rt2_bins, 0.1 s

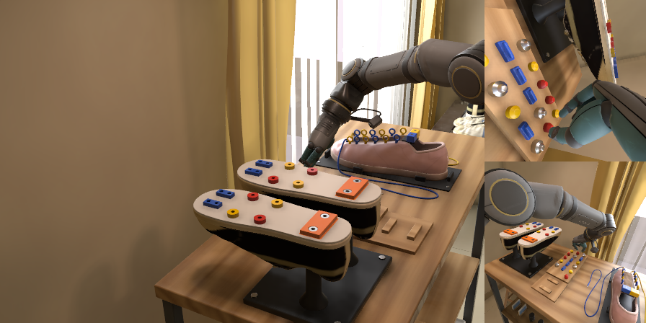R 625 -130 90, 43 -1 -90, 1 100 0, 10, tips 13 23 104, 13 55 105, 5 37 62. Base. Camera 142 851 612, 50 -76 -42, -85 -53 -6

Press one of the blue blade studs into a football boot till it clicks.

0 129 127 121 128 128 128 218 128 128 128 128 128 128 128 128 128 128 128 128
